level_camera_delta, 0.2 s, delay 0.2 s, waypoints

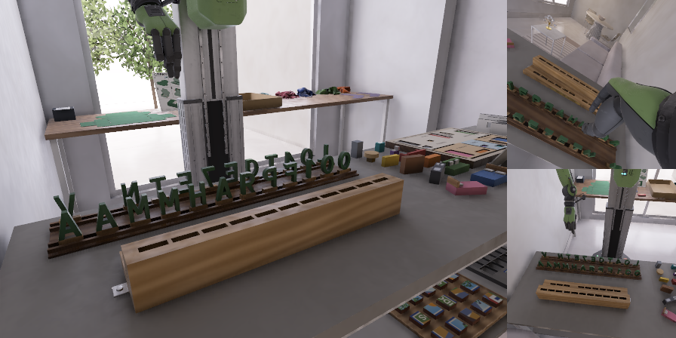R -175 15 720, 6 100 5, 49 1 -87, 15, tips 15 26 125, 15 68 125, 6 43 74, -10 40 66. Base. Camera 321, -1 32 95, 100 3 0

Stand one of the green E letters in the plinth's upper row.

R501543500499500499501t500500500i500500500m500500500r500500500
